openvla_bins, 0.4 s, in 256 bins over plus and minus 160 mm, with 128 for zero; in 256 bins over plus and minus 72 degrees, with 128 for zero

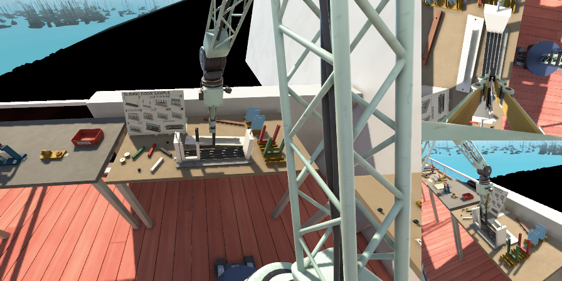R 8 -68 845, 0 73 69, 7 68 -73, 15. Base. Camera 783, 0 -72 -69

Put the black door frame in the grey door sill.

128 161 159 128 128 128 1 128 128 128
